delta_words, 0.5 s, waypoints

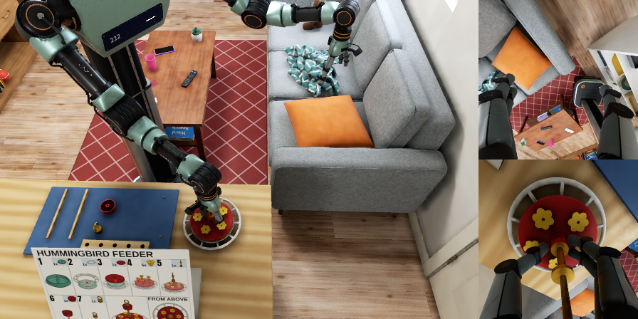R -122 1028 532, -3 100 3, -65 -4 76, 29, tips 0 -24 146, 12 23 147, -12 23 147. L 329 835 1023, 0 100 0, -67 0 -74, 126, tips 0 75 145, 12 -74 147, -12 -74 147. Base. Camera 1111, -2 80 60, 100 3 0

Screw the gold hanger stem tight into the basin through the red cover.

R right 0 close 12t500506500i500494500m500495500 L right 0 tipaway 0 B500500500
